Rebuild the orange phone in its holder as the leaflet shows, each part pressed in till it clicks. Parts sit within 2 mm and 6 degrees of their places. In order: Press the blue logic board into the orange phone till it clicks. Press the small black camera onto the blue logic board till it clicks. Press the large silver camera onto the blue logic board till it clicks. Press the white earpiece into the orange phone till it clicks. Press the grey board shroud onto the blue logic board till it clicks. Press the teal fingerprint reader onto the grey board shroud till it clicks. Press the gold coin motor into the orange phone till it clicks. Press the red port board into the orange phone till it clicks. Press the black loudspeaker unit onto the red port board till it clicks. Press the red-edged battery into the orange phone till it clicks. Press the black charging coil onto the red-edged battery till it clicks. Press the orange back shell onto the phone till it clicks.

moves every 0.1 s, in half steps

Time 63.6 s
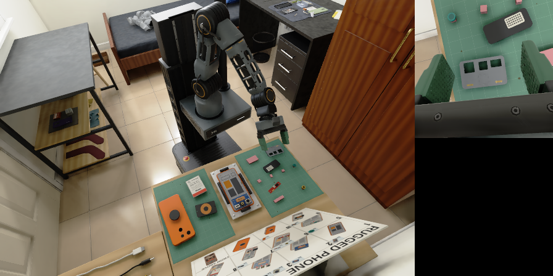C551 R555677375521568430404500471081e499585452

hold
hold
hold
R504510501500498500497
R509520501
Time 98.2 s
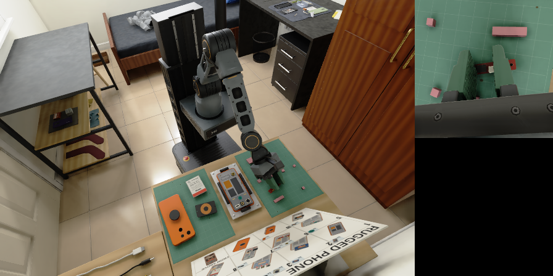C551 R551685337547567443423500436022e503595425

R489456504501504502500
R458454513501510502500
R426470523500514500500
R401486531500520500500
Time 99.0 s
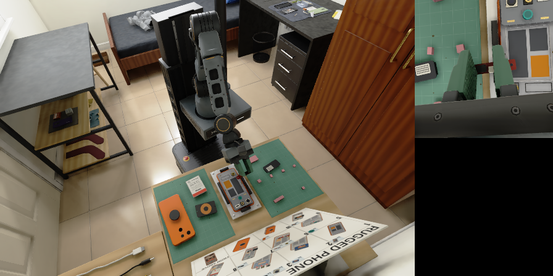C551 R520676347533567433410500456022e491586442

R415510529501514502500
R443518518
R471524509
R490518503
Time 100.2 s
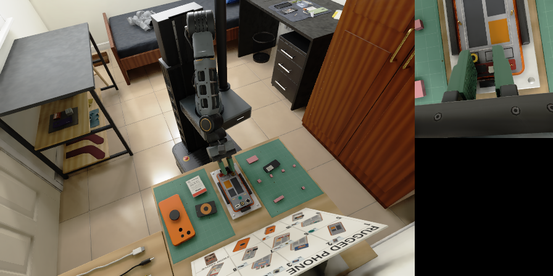C551 R507682352528567431407500462022e489586443

R500510500
R502514499
R501516497
R501514497
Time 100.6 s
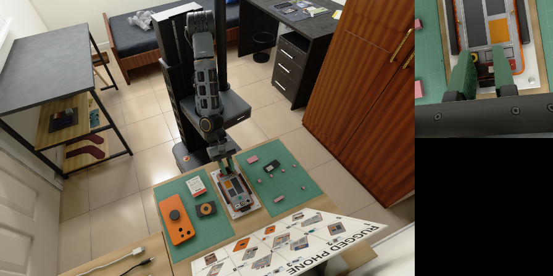C551 R507682352528566431407499462022e489586442

hold
R499508498
R500502500
R500498500
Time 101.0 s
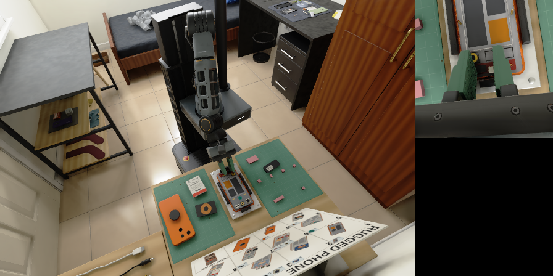C551 R507682352528567431407500462022e489586443

R500494500
hold
hold
hold
R500502500
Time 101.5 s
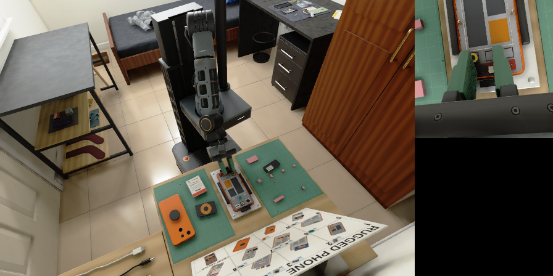C551 R507682352528567431407500462022e489586443

R500506500500500500510
R500506500500500500506
hold
hold
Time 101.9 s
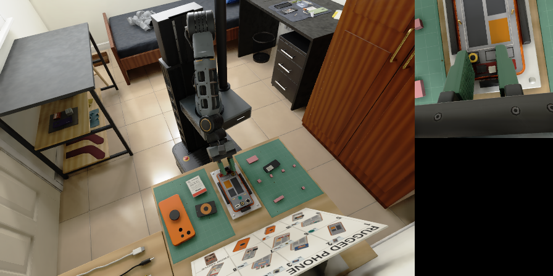C551 R507682352528567431407500462030e489586443

hold
hold
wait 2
R504480501
R515462502500498500540
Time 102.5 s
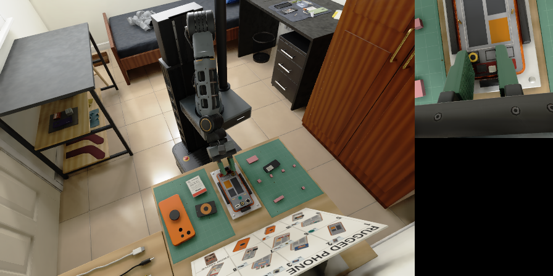C551 R507681352528567431407500462028e489585444

R548460506500492500540
R579474511503488501540
R600486512503486501540
R605494513500482500540
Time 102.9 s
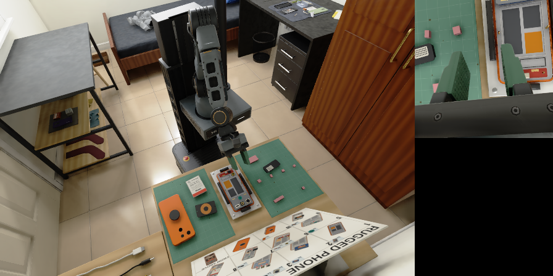C551 R521675354532568434410499456044e491584448

R607498514500482500537
R605498515502482499500
R597502514502484499500
R581508510500488500500
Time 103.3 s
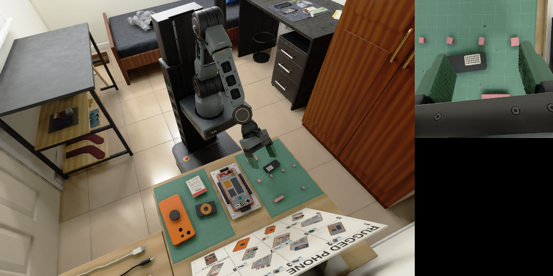C551 R543675357540569439416500445080e496585446

R552514507500494500500
R525518505
R507512502
hold
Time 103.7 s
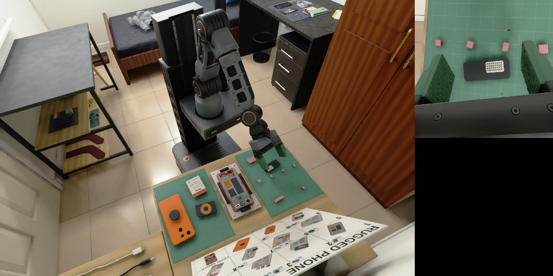C551 R551677358541569440418500443081e499587443

hold
hold
R502512499500498500497
R504522499
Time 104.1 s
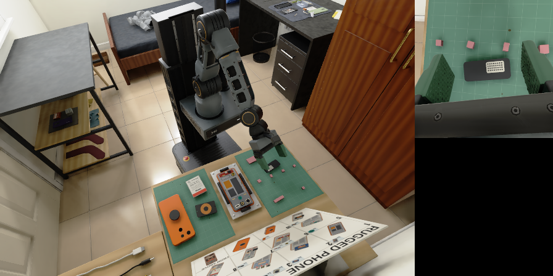C551 R551678358542569440418500443081e499587442

R504528499
R504528501
R502524499
R502518499
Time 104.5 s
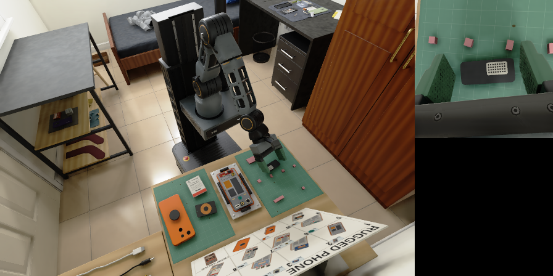C551 R552684357542569441418500442078e501588438

hold
hold
hold
R498500501502500499460
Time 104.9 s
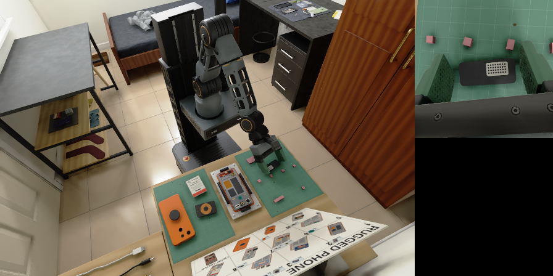C551 R552685357542569440418500442078e502589438

R500500500502500499460
R500500500500500500460
hold
R500500500500500500460
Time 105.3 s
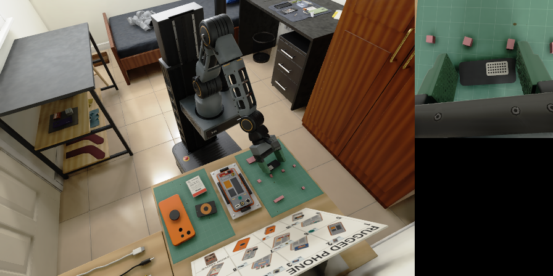C551 R552685357542569441418500442069e502589438

R500500500500500500460
R500500500500500500490
R500500500500500500490
R500500500500500500490
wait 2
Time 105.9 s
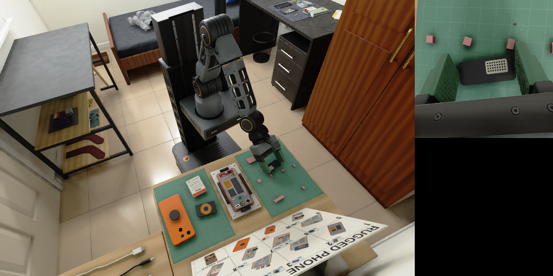C551 R552685357542569441418500442068e502589438

hold
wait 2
R497480499
R496462499
R484456497500502500500
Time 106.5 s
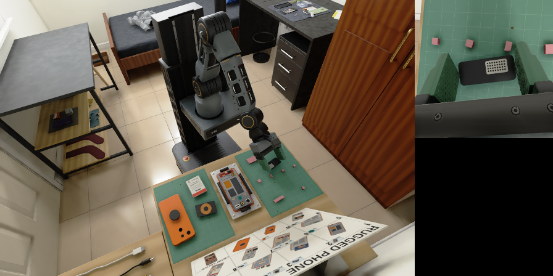C551 R551680357542569441418500442068e500588440

R468466493500506500500
R441478485500510500500
R414488481500514500500
R399498479500516500500
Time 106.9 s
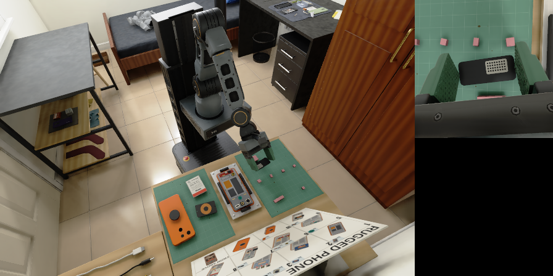C551 R537676354537569438414500449068e495586445

R397498478500518500500
R397500478500518500500
R397500478498516501500
R405504479499512503500
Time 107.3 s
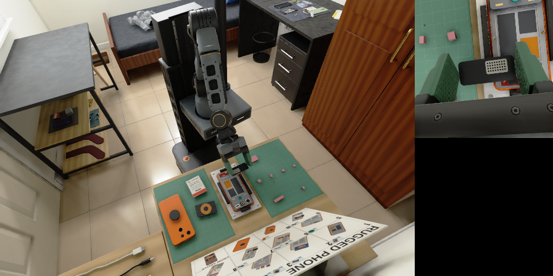C551 R515676350530568433409500459068e491585446

R423508482501508502500
R453516490
R477522495500502500500
R493516498
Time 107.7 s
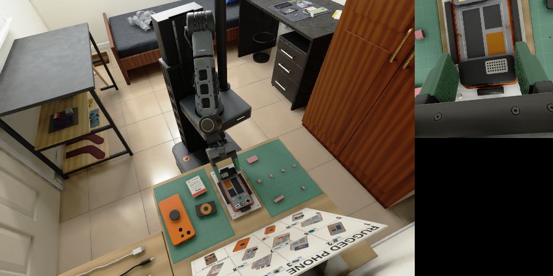C551 R506680348528569433408500461068e489586443

hold
hold
R501500502
R499502504
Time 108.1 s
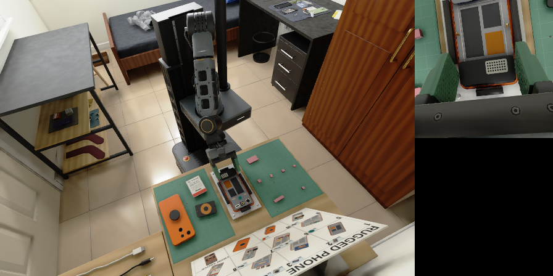C551 R506680348528569433408500461068e489586442

R499504504
R498508501
R500510500
R500508500
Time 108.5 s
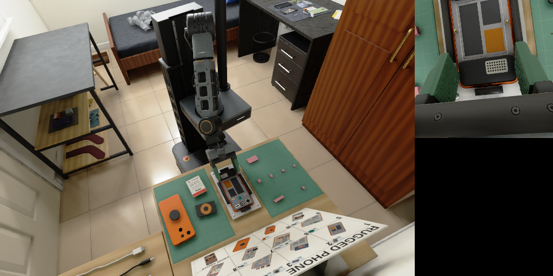C551 R506681349528569433408500461068e489586441

R502508499
R501512497
R501516497
R501520497500500500500
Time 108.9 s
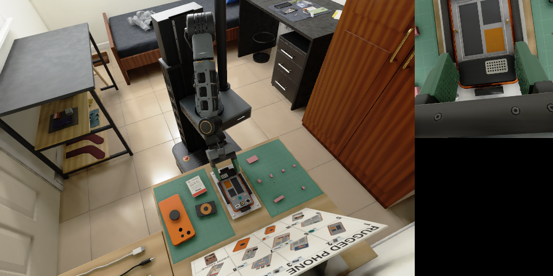C551 R506682349528568432408500462068e489586441

hold
hold
R499510498
R500504500
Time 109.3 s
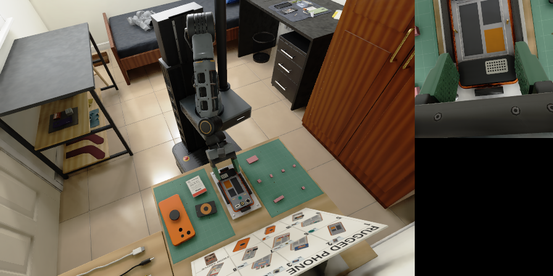C551 R506682349528568432408499461068e489586441

R500498500
R500496500
R500494500
hold
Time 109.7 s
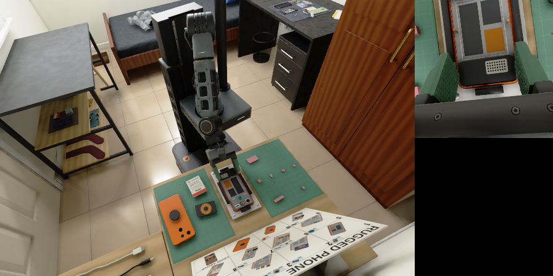C551 R506681349528569433408500461068e489586441

hold
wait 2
R500502500
R500506500500500500510
R500504500500500500506
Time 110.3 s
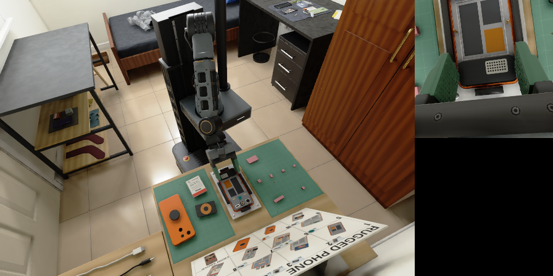C551 R506682349528568433408500462068e489586441

R500502500
hold
hold
hold
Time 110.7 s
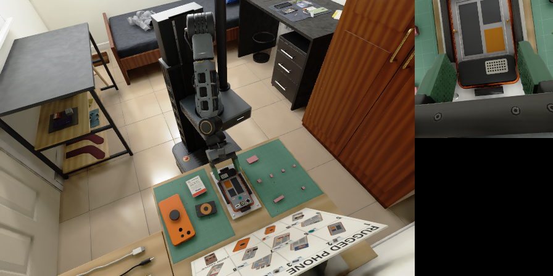C551 R506682349528568433408500462074e489586441

hold
hold
R496482499
R488464495500500500494
R465462488497498499500
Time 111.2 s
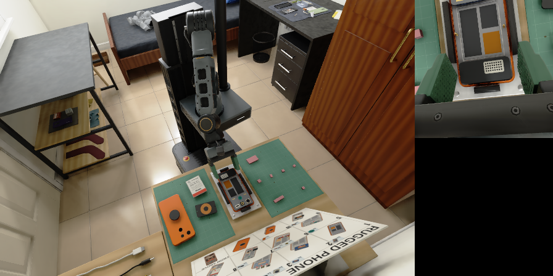C551 R505678348528568433408500461074e488586443

R438474482499496498500
R417486476500492500500
R407492473500490500500
R407500473498492501500
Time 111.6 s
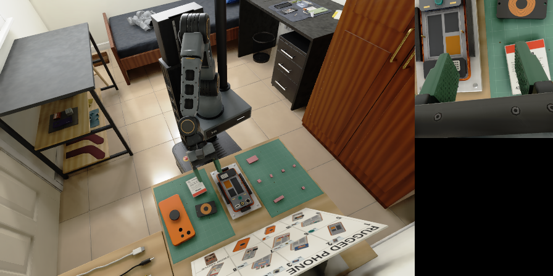C551 R487674343533568434410500456068e484586441

R414502475498494501500
R440510481
R465518490500498500500
R486514496
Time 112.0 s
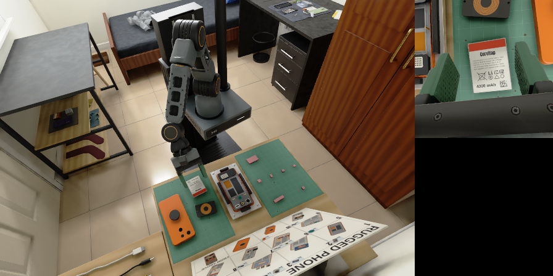C551 R475677340534567435412500453068e479589435

R496506499
hold
hold
hold
R500514500500500500497
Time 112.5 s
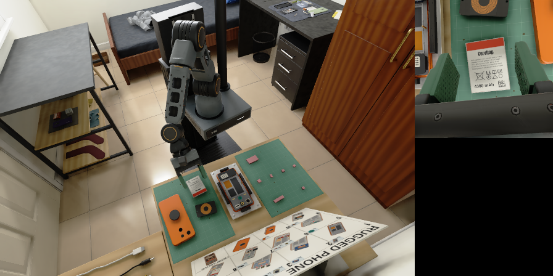C551 R475677340534567434411500454068e478589435

R500526500503502501500
R500530500
R501522502
R500512500
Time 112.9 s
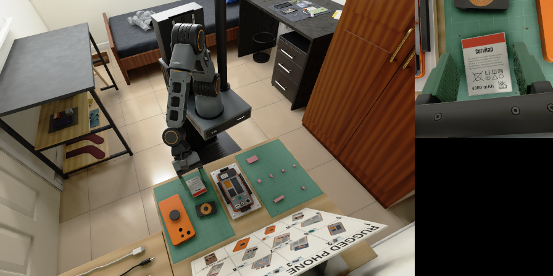C551 R475683340533568435411500454065e477590432

hold
R500500500
R500500500500500500460
R500500500500500500460
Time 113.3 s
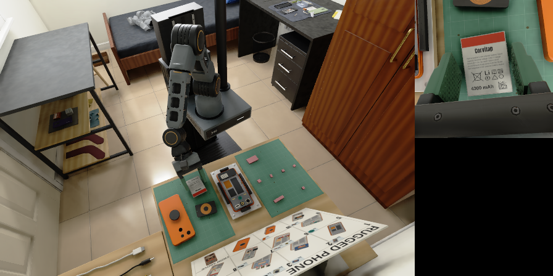C551 R475683340533568435411500454060e477590431

R500500500500500500460
R500500500500500500490
R500500500500500500490
R500500500500500500490
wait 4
R506478500
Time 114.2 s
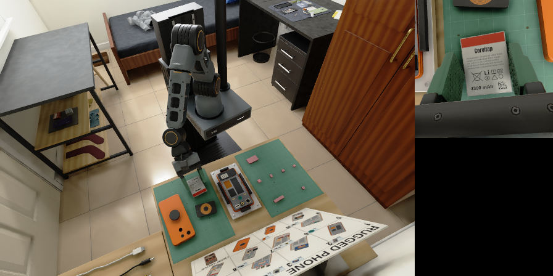C551 R475683340533568435411500454055e477590431

R518460498
R551462496498504501500
R586480494498506501500
R607492494499508498500
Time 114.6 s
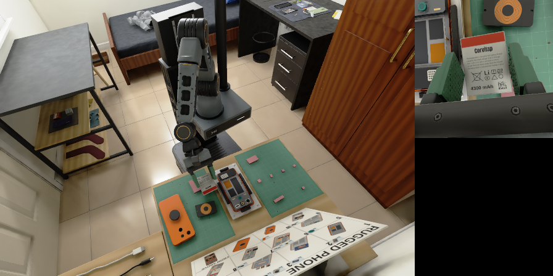C551 R488676339531568433410499457055e482588436

R610496495499508498500
R601502495497508499500
R589508495
R556518497500502500500
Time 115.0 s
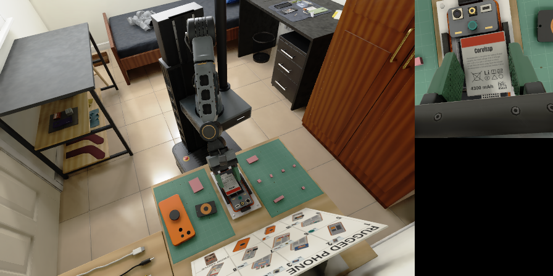C551 R509677338528567431408499462055e489588436

R527524498
R508516500
hold
hold
hold
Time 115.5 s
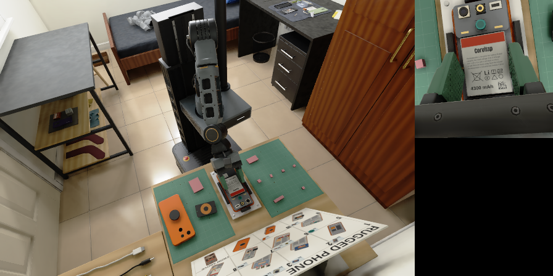C551 R511680338528567431408500462055e490589434

R500502500500502500500
hold
R501506502
R500508500
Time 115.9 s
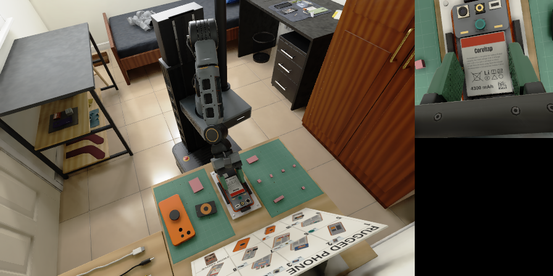C551 R511681338527567431407500463055e490589433

R500512500
R499512498
R499516498
R501518497502500499500
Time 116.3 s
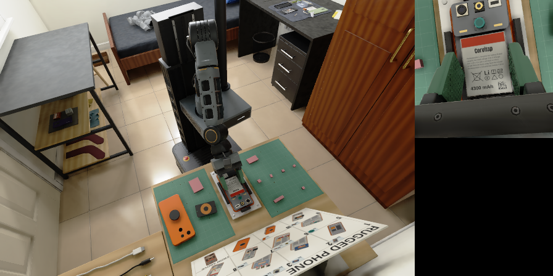C551 R511682338528567431407500463055e491589432

hold
R501516497
R502510499
R500504500
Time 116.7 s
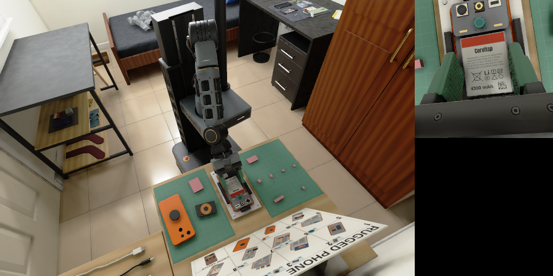C551 R511682338528566431407500463055e491589433

R500498500
R500496500
R500494500
hold
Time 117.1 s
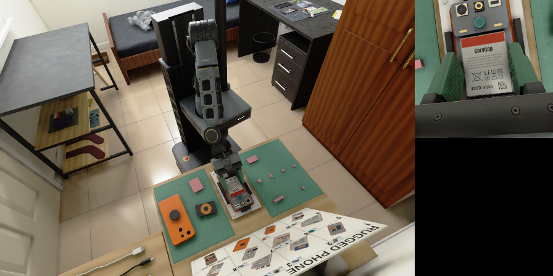C551 R511681338528567431407500463055e490589433

hold
hold
R500502500
R500506500500500500510
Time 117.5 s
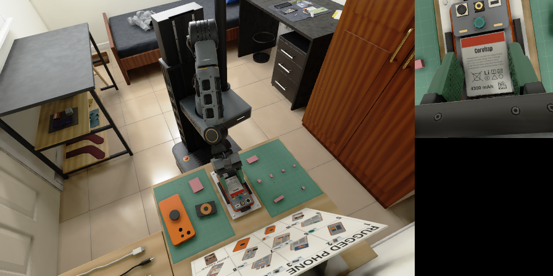C551 R511682338528567431407500463055e490589433

R500506500500500500506
hold
hold
hold
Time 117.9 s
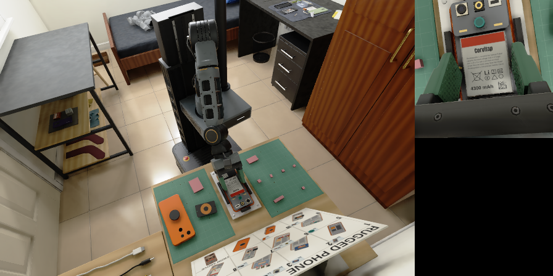C551 R511682338528567431407500463061e491589433

R500500500
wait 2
R497482497
R492466494500502500523
R483462485503504501500
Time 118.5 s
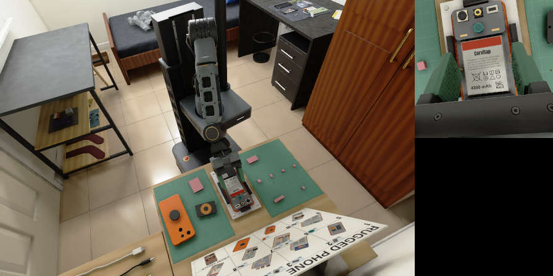C551 R509677337527567431407500463061e490588435

R473474473504504501500
R460488460507506502500
R451496457507508502500
R447498452509510503500
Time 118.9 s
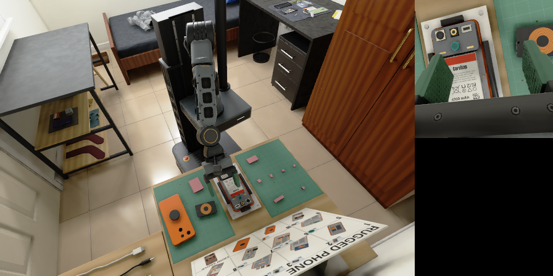C551 R501675329523571433405501468084e488589432

R443498447509510503500
R435500441510512505500
R433504439509512503500
R450514455507508502500
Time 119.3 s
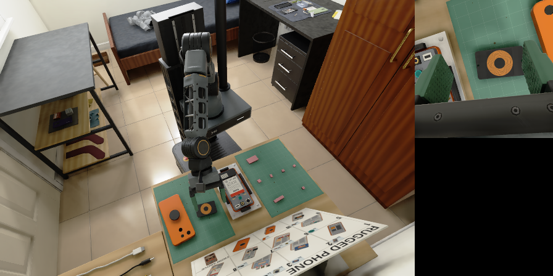C551 R489675318517576437403500474084e485594423

R471524476
R489518491
hold
hold
hold
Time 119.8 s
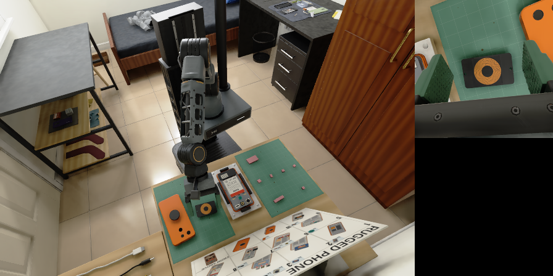C551 R485678315516577438403500476084e484597419

hold
R503506501496500499497
R501510504489500497500
R501510504487502498500
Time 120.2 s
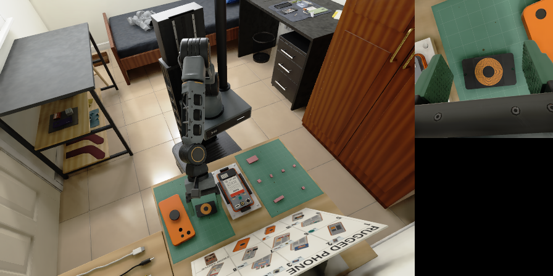C551 R485680315517573434403500476084e484597419

R499508504489502499500
R501512502491500499500
R499514503493500498500
R499516503
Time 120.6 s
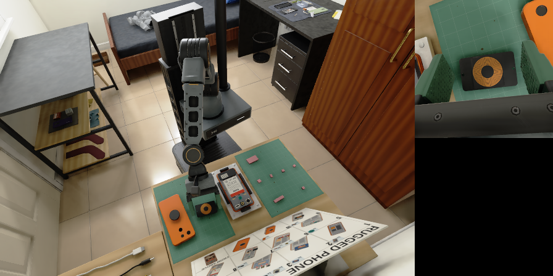C551 R485682316517569430403500477081e483597419

R501514502
R500510500
hold
hold
R500498500500500500460
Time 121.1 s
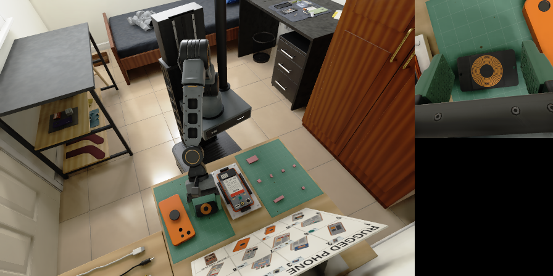C551 R485684316517569430403500476081e483597418

R500498500500500500460
R500500500500500500460
hold
R500500500500500500460
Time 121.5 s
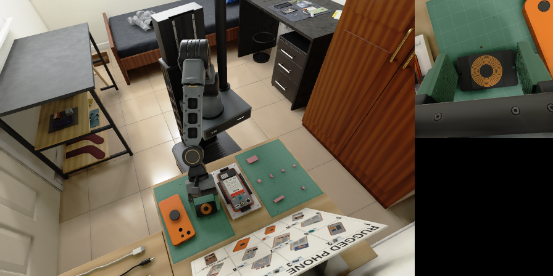C551 R485684316517569430403500476072e483597418

R500500500500500500490
R500500500500500500490
R500500500500500500490
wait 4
R503478501
R511458507500498500500
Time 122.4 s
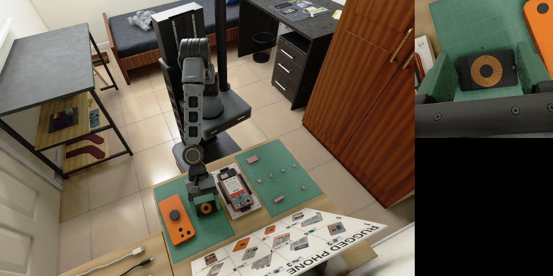C551 R486681316517569430403500476071e483597419

R536456527500494500500
R563472545500488500500
R580486561500486500500
R586496565499484498500
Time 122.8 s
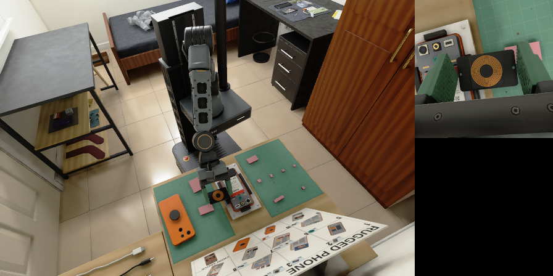C551 R499675326522569431405499469071e487591428

R580504561499486498500
R569510552500490500500
R544518534
R520524517
